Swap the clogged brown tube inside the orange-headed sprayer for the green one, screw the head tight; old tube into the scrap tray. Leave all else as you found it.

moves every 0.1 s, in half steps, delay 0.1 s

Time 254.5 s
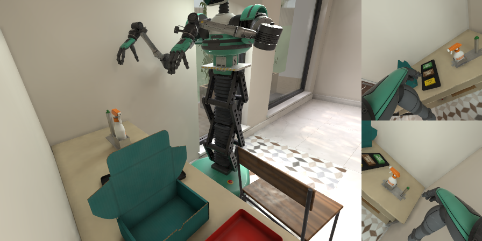C525 R415535567499600500429499430096t515488623i521606624m504606625r487607622l472604602e472548626 L494539487500600501571499571096t515512623i521394624m504394625r487393622l472396602e590510475

hold
R500504500 L500506500e495522504
R500518500e496514511 L500520500e491554509
R500538500e494530519 L500538500e488586514
R500554500e495542522 L499552502e487600516
R500556500e496546520 L500556500e486602517
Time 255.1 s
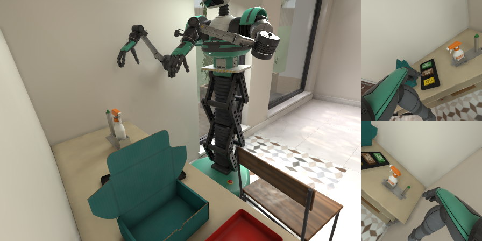C525 R415540567499600500429499430096t515488623i521606624m504606625r487607622l472604602e472550628 L494544486500600501571499571096t515512623i521394624m504394625r487393622l472396602e589520476

R497498501 L497498501e500496500
hold
L500500500
R502500501
hold
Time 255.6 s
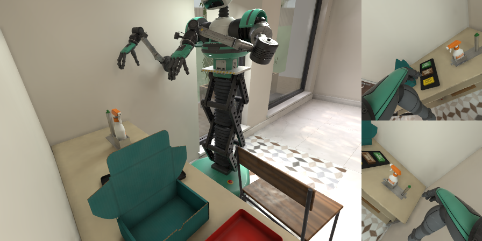C525 R415541567499600500429499429096t515488623i521606624m504606625r487607622l472604602e471553629 L493545486500600501571499571096t515512623i521394624m504394625r487393622l472396602e588524477

Rt500501500i500499500m500499500r500499500l500499500 Lt500499500i500501500m500501500r500501500l500501500
R507508488t500506501i500494501m500493500r500493500l500495503 L506508497500508500500t500494501i500506501m500507500r500507500l500505503
R516518470500498500500t500511501i500489501m500488500r500488500l500492504 L512518491499520502500t500489501i500511501m500512500r500512500l500508504
R529532447500496500500t500515501i500486501m500488500r500488500 L519526485498530504500t500485501i500514501m500512500r500512500
R537540431500494500500t500513500i500488500m500488500r500488500l501493503 L522530480497534505500t500487500i500512500m500512500r500512500l501507503
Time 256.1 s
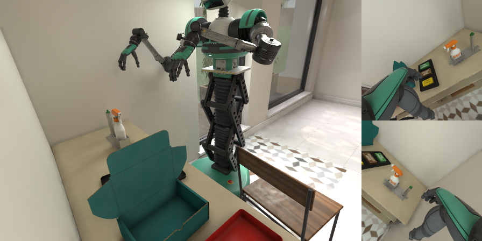C525 R417544564499600500430499429085t515497624i521596626m504597625r488597622l472598606e472553628 L495548486499600500577500564085t515503624i521404626m504403625r488403622l472402606e592525476

R545548422500492500500t500512500i500489500m500488500r500488500l501493503 L525532479497536505500t500488500i500511500m500512500r500512500l501507503
R545550417500492500500t500513500i500489500m500488500r500488500l500489502 L522532480498536504500t500487500i500511500m500512500r500512500l500511502
R546552416500494500500t500511500i500489500m500488500r500489500l500486501 L521530482498536504500t500487500i500511500m500512500r500512500l500514501
R545552417500494500500i500497500m500499500r500495500l500492500 L521532482498534504500t500490500i500512500m500512500r500512500l500512500
R545552417498494499500t500498500i500499500m500499500r500499500 L521532482498534504500t500491500i500511500m500511500r500511500l500511500
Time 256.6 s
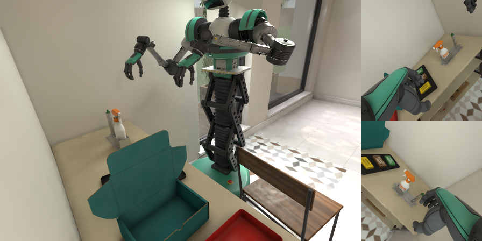C525 R428556543500600500434500425047t515516624i521578626m504578625r488579622l473581609e477558621 L500556481496600499593504538045t515483624i521423626m504422625r488422622l473419609e606527476

R545552417498492499500t500501500i500498500m500497500r500498500l500498500 L521532482500536504500t500498500i500506500m500505500r500505500l500505500
R546552416500492500500t501513498i500491499m500494499l500497500 L519528481500532504500t500497500i500503500m500504500r500503500l500505500
R545552417500492500500t500499500i500499500m500499500r500499500l500499500 L518524484498528504500t500500499i500502500m500501500l500503500
R544548419500494500500t500499500i500501500m500499500r500499500l500499500 L510514490498518504500t500492498i500505499m500503499
R541546424498494499500 L505508496t500498500i500500499m500501500
